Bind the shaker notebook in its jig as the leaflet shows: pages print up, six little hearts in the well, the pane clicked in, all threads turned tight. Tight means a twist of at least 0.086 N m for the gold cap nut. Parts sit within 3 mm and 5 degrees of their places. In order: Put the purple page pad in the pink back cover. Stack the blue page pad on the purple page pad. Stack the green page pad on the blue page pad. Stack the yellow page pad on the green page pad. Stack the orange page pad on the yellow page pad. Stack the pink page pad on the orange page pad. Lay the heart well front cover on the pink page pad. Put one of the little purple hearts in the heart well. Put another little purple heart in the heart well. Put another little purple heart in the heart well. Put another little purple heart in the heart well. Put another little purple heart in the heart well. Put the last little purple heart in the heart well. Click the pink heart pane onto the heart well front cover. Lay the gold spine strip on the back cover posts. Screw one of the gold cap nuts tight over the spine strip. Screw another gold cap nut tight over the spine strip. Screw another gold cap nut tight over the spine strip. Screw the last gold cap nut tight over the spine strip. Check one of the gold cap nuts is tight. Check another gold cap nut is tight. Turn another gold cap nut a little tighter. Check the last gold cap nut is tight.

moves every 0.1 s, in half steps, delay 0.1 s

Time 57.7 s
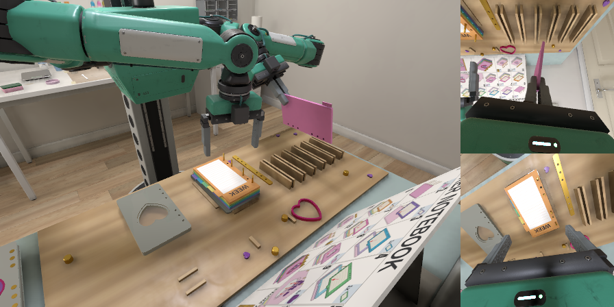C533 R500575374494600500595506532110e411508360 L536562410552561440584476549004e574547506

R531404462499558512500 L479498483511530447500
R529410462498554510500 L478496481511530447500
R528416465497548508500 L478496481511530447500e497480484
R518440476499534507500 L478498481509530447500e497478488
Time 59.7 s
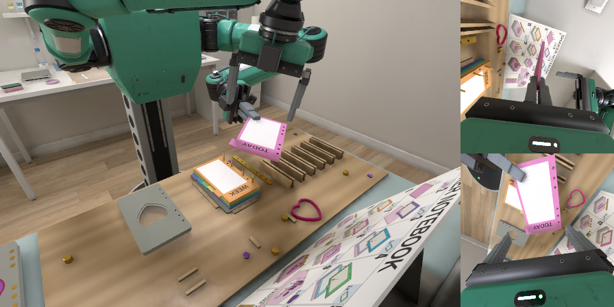C533 R513548364484599505594517470110e429498372 L513566390545512412517402495004e567536483

R517562545499498498500
R505554531499498498500
R498544514
R495530504
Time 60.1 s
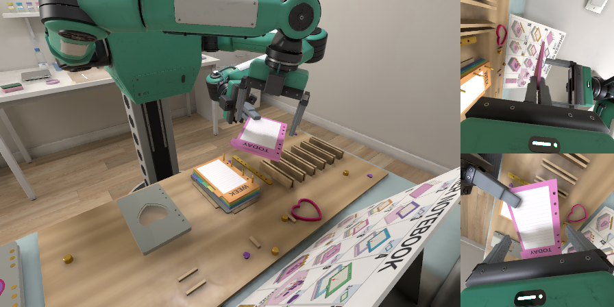C533 R517563375483599503595517472110e433502373 L513566390545512412517402495004e567536483

R495518503
R496506502
R496500502500500500460
R496498502500500500460
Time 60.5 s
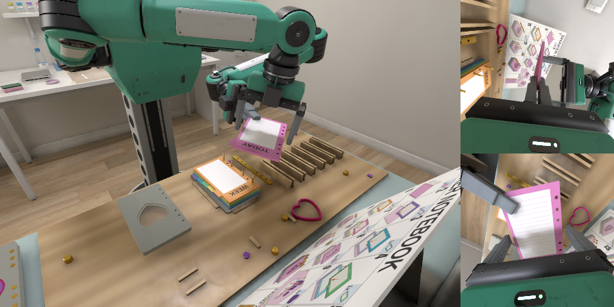C533 R517568376483599503595517473110e432505372 L513566390545512412517402495004e567536483

R498498501500500500460
R498498501500500500490
R498498501500500500490 L498498501500500500524
R498498501500500500490
hold
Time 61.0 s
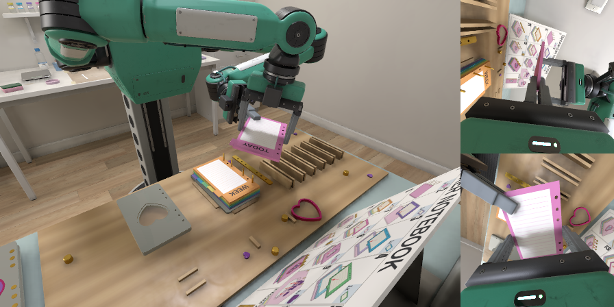C533 R517568376483599503595517473096e433505372 L513566390545513412517402495004e567536483

hold
hold
hold
L495498504
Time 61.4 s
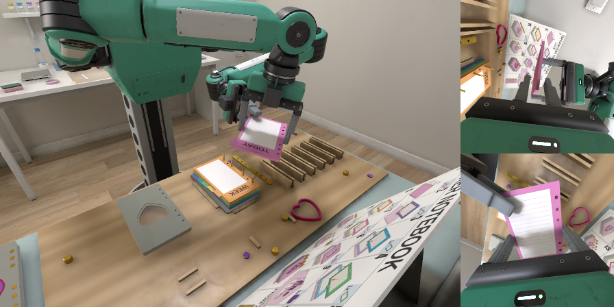C533 R517568376483599503595517473096e433505372 L513566390545513412517402495028e567536483

L490496516
L485494529
L483494545501494506500
R495498503500498500500 L488496554502486514500
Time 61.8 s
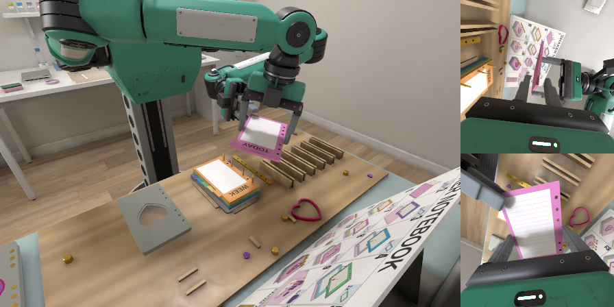C533 R517568376483599503595517473096e433505372 L511565394545513412518402495028e567537483

R488504503499490498500 L505500544504474527500e494518492
R480514505500480496500 L523504527505464540500
R466528507504462494500 L534510517508458545500
R453540508505446491500 L538512515508456547500
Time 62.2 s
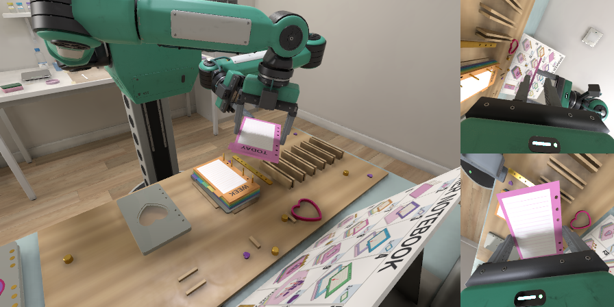C533 R514571377485599501598515484096e430505370 L514566402558528424541409498028e567541482

R444546513504438489500 L538512515508456547500
R443546515504436489500 L536510516507456548500e497524503
R446546516506436489500 L534510515507456548500e505496506
R448548515504440489500 L533510514508458545500e508468507
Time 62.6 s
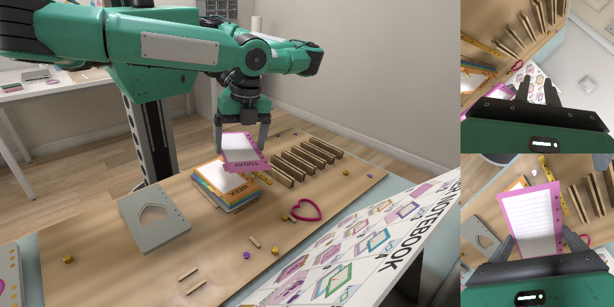C533 R504580379492600499596508526096e417509362 L522569405565552445567427510028e566548483

R457548511503454492500 L531508514508458545500e514454516
R471546509502468495500 L531508514507456548500e514450520
R487534506501484497500 L529508515507458548500e514448526
R496520502 L527508516507458548500e516448530
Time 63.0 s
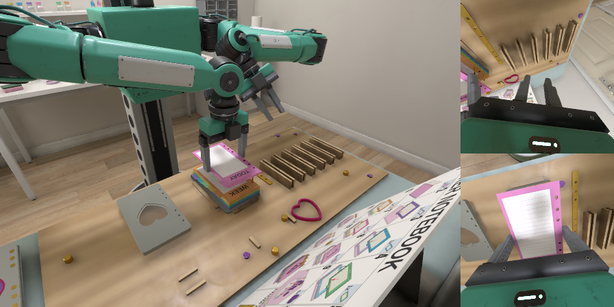C533 R495592381500600500580500560096e407516356 L530571408554580473583456535028e568539486

R498508501500498500500e504510500 L526506514507458548500e513454534
Re503502501 L526506512507458548500e512482532
L524504513507458548500e511510533
L523506516508458547500
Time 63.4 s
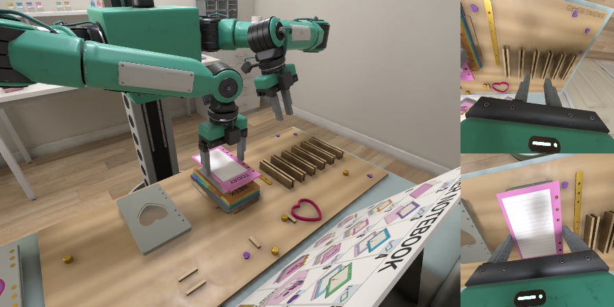C533 R495593381500600501579500561096e407517356 L536573411527596491577484561028e572531493

L520516528505458540500
L513528542503460530500
L506542566501460517500
L500554581501462506495
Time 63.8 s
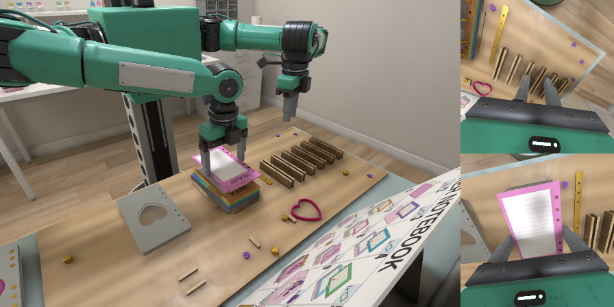C533 R495594381500600501579500561096e407517356 L540578418501600499556500583028e574537503

L497562594500460500500
L495562595500462500500
L496560586500466500500e502518585
L498556576502468499500e500512575
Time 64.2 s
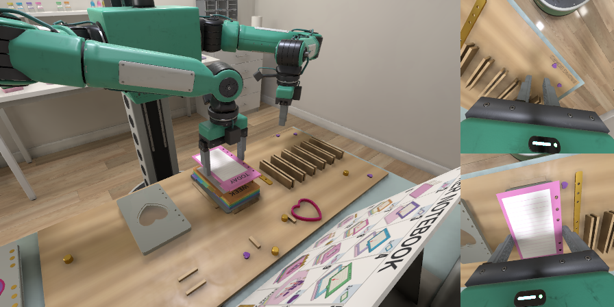C533 R495593381500600501579500561096e407517356 L540592438500600499530501596023e577543523

L496540553502478499500
L496526530500488500500
L498510510
hold
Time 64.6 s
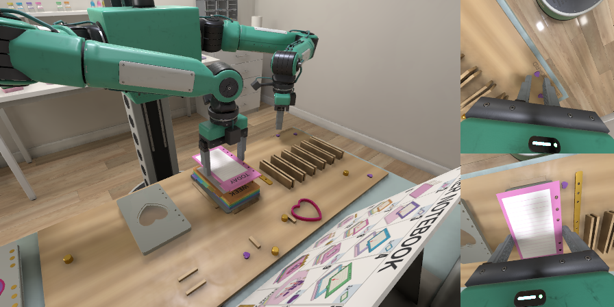C533 R495593381500600501579500561096e407517356 L540600448500600499516501599023e576546535

L498498501
hold
R496498502
R496502502500502500500
R496506502
R497510503501502497500
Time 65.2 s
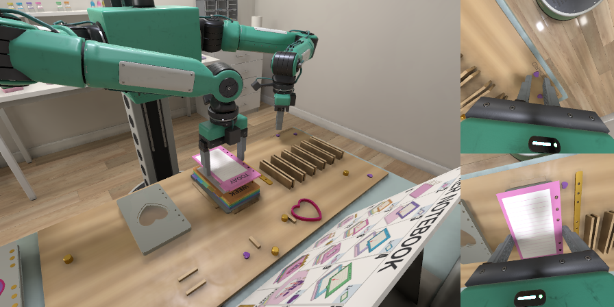C533 R495594381500600501580500560096e407517356 L540600448500600499515501599023e576546536

R497514503
R496514502
R496512502
R498510501
